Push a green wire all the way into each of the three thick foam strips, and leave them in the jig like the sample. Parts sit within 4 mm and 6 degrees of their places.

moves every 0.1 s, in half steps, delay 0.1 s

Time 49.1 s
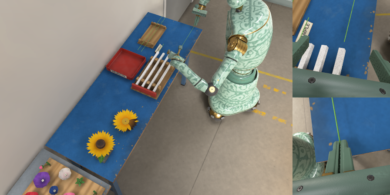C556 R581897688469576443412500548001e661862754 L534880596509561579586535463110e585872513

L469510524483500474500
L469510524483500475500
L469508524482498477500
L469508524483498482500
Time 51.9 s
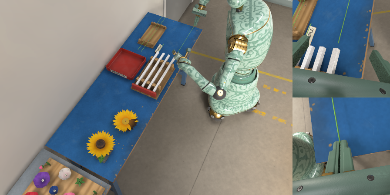C556 R581898689469577444412499548001e661862754 L540878592499557582579551466110e596872506

L467510525487502470500
L467508523486502472500
L467510525486500472500
R500500500 L465512524485500474500
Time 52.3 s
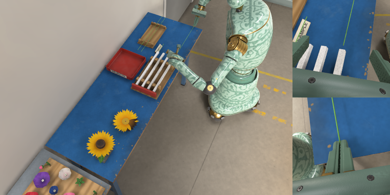C556 R580898688469577444412499548001e661863754 L533880597513563577588529462110e582870515

L465510524483500475500
L465508524482498477500
L467508523483498480500
L480506515489498488500
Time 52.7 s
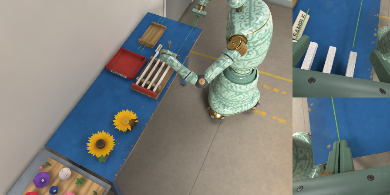C556 R580898688469577444412499548001e661863754 L525882602524568569591509460110e570865526

hold
L501500498497500501500
hold
hold
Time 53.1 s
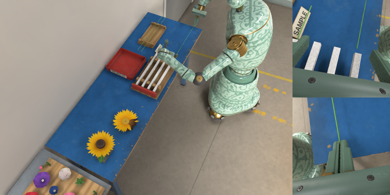C556 R580898688469577444412499548001e661863754 L524883603525570567591506460110e569864527

R504492501497500501500 L516494490510500509500
R505486504 L530488480517500518500
R506488502 L538486473518500523500e555530449
L538488475517500525500
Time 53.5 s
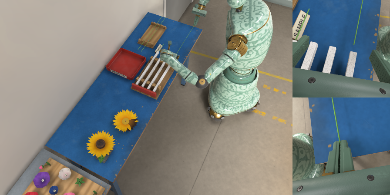C556 R581896689468576443412499548001e662861754 L529881599518566573590520461110e576868520

L535490476517500526500
L535488476515500526500
L536486474514500528500
L536488474514500528500
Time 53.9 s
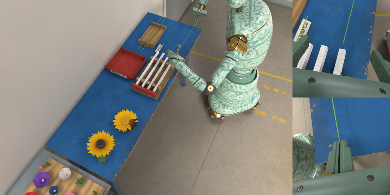C556 R581896689468576443412499548001e662861754 L537879594505560580584541464110e589871510

L536488474512498529500
L533488477510498528500
L521492486505498518500
hold
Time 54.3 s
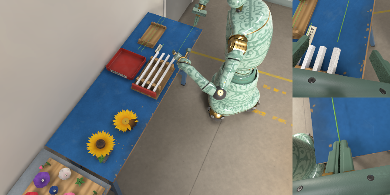C556 R581896689468576443412499548001e662861754 L543877590493555583575558468110e601871502

hold
hold
R500502500 L488504511496502486500
R499508497 L474508521494504475500
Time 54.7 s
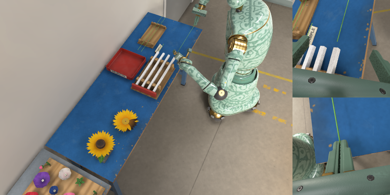C556 R581896689468576443412499548001e662861754 L542878591495556583577555468110e599871503

R496512499 L464510526491504470500
R497510497 L465510524488502471500
L467510525486500472500
L467510525485500474500
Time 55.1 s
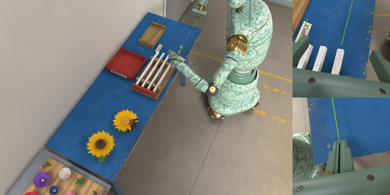C556 R580898688468576443412499548001e661863754 L535880596509561578586535463110e585870512

L467510525483500474500
L465510522483500475500
L465510524482500477500
L467508523483498480500
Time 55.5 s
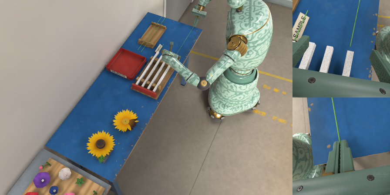C556 R580898688468576443412499548001e661863754 L527882601522567571590513460110e573866523

L480504515489498488500
hold
L501500498
hold
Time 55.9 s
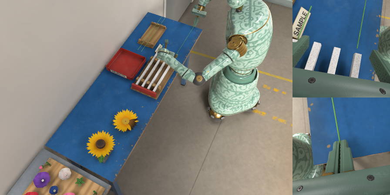C556 R580898688468576443412499548001e661863754 L525883603525569568591506460110e569864526

hold
R500498494
R500496487
R497496482
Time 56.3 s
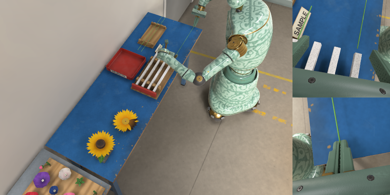C556 R580898687468576443412499548001e661864754 L524883603525569568591507460110e569864526

R494496479
R490498478
R490498480
R494498487
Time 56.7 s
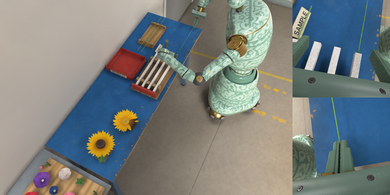C556 R578898683468576443412499548001e656867752 L524883603525569568591507460110e569864526

hold
hold
R490500480
R476498456
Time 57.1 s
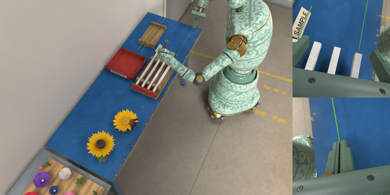C556 R577898681469576443412499548001e654869751 L525883603525569568591507460110e569864526

R463496433
R457496419
R453496411
R453496411501500498500e405540437
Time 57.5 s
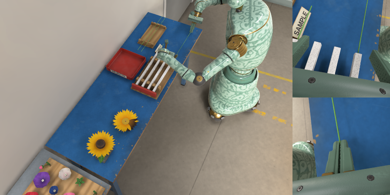C556 R568898665469576443412499548001e637879742 L524883603525569568591507460110e569864526

R453496411e410532433
R453496411e417524431
R453496411
R453498411
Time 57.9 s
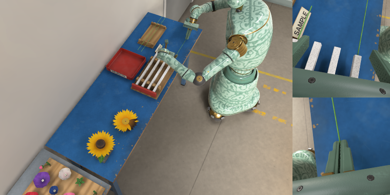C556 R558897646469577444412500547001e619884727 L524883603525569568591507460110e569864526

R455498412
R455496412
R453496411e438484433
R453498411497500501500e438474440
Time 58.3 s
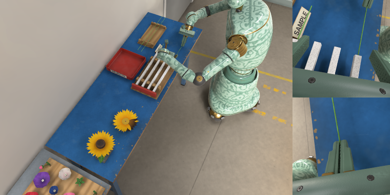C556 R548897627469577444412499548001e605883712 L524883603525569568591507460110e569864526

R458498417e445470442
R464498425e455472445
R471496440498500499500e463472458
R480498458e476482469
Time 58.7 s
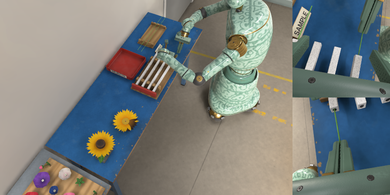C556 R540897612468577444412499548001e594876701 L524883603525569568591507460110e569864526

R487498470
R490498478
R496498486
hold
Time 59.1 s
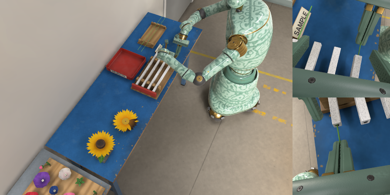C556 R538897608469577444413499549001e592875697 L525883603525569568591507460110e569864526

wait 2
R501500496497498501521
hold
R503500499
R504494506
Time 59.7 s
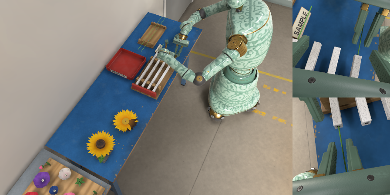C556 R538897607469577444412499548022e592875697 L524883602525569568591507460110e569864526

R508470520
R512448533500500500528
R505448561
R495462585
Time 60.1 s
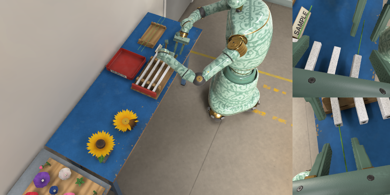C556 R539890612469576443412499548050e592871704 L524883603525569568591507460110e569864526

R484480606
R478490617
R474494624
R473494626502500501500e537488567
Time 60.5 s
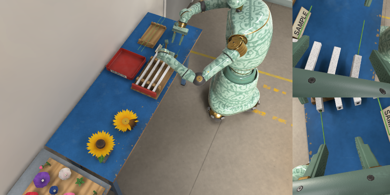C556 R536886635469576443412500548050e598868720 L524883603525569568591507460110e569864526

R473494626
R475496622
R474494624
R474494624
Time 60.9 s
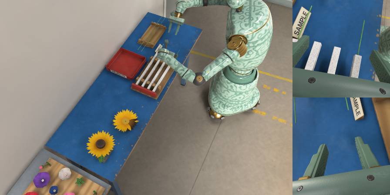C556 R530885661469576444412500548050e605865732 L524883603525569568591507460110e569864526

R474494624
R474496624
R474494624
R474496624
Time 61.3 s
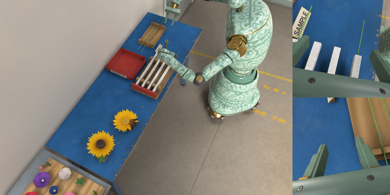C556 R525884687469576443412500548050e610859739 L524883603525569568591507460110e569864526

R473494622
R475496614
R485496573
R495498528
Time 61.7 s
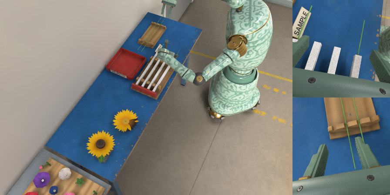C556 R520883712469576443412501548050e608852740 L524883603525569568591507460110e569864526

hold
hold
hold
hold
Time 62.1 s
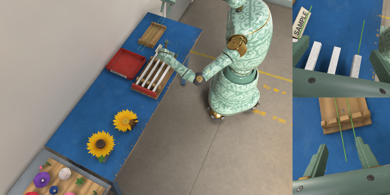C556 R519883713469576443412500548050e608852740 L524883603525569568591507460110e569864526

R494524487500500500470
R489548475
R487560470e489536475
R488554473
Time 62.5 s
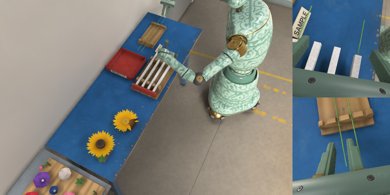C556 R517891709470577443412500548020e606856737 L524883603525569568591507460110e569864526

R490548478
R493542483
R495526490
R499512497
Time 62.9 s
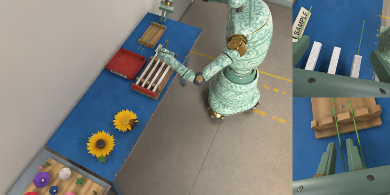C556 R516900706470577443412500548020e605861734 L524883603525569568591507460110e569864526

hold
hold
R500498500500500500480
hold
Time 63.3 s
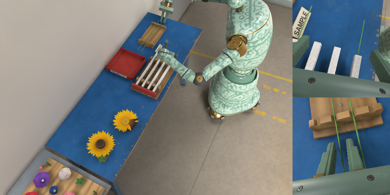C556 R515900706470577443412500548002e605861733 L524883603525569568591507460110e569864526

hold
R503500499
hold
hold
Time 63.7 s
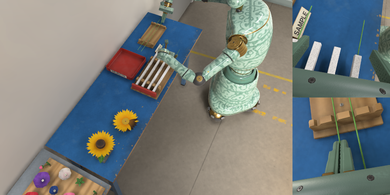C556 R515900706469577443412500548001e605861733 L524883603525569568591507460110e569864526

hold
R508470502
R518444504
R535440503
R554458497
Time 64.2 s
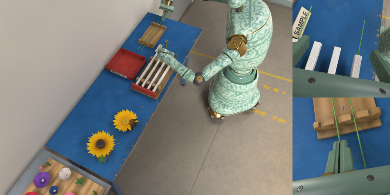C556 R518893706469577444412500548001e608858738 L524883603525569568591507460110e569864526

R574476493
R592488488
R602496485
R604498484
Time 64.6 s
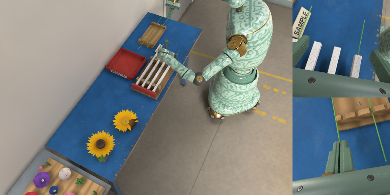C556 R534889705469577444412500548001e624860747 L524883603525569568591507460110e569864526

R606500484
R604500486
R599504486501498498500
R591512486
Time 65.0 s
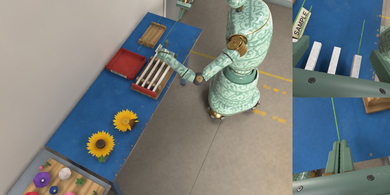C556 R555889702469577444412500548001e642857755 L524883603525569568591507460110e569864526

R576522487
R561530488
R542532487
R525526483498500499500
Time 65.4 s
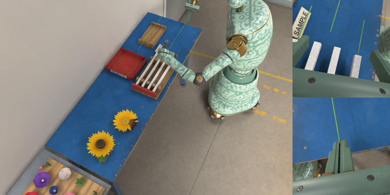C556 R569894699469577444412500548001e654853757 L525883603525569568591507460110e569864526

R507516477
R496508473
R494502481e486526491
Re493514496
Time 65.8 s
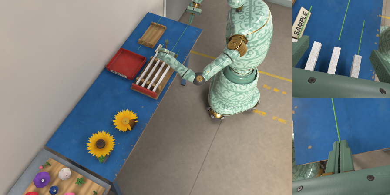C556 R570898694470577443412500548001e652857756 L524883603525569568591507460110e569864526

hold
hold
R497496495
R496496488
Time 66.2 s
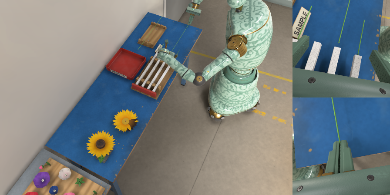C556 R570897694470577443412501548001e652857756 L524883603525569568591507460110e569864526

R493496483
R491496482
R490498480
R490500480
